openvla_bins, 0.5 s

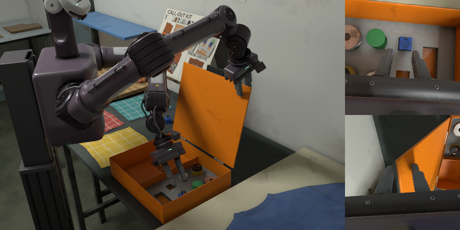R 239 -87 1278, 22 66 71, -74 59 -32, 32. L 20 222 1322, 38 92 -4, -81 31 -50, 33. Base. Camera 1646, -6 -89 -45

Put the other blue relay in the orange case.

128 128 128 128 128 128 73 103 77 184 144 125 140 87 128 128 128
